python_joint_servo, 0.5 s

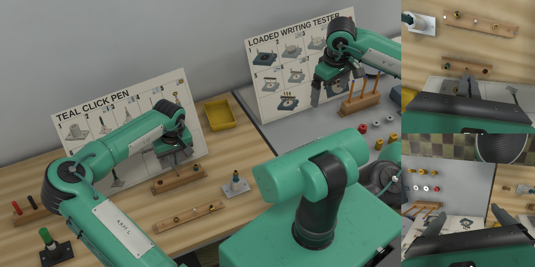R joints 116 87 -89 123 -74 112 -141, 389 -452 1070, 0 0 -100, 0 100 0, 110. L joints 107 13 -111 91 -74 73 -121, 576 -16 918, 1 0 -100, 25 97 1, 5. Torso joints 561. Camera -212 424 2035, 55 -38 -74, -61 -79 -5
right.servo_j([2.018, 1.520, -1.549, 2.141, -1.287, 1.947, -2.465])
right.gripper.move(0.110)
left.servo_j([1.868, 0.222, -1.936, 1.596, -1.286, 1.278, -2.116])
left.gripper.move(0.005)
torso.move(0.561)

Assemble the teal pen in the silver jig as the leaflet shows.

right.servo_j([2.018, 1.521, -1.549, 2.141, -1.287, 1.947, -2.466])
left.servo_j([1.925, 0.217, -1.885, 1.599, -1.235, 1.345, -2.106])
left.gripper.move(0.006)
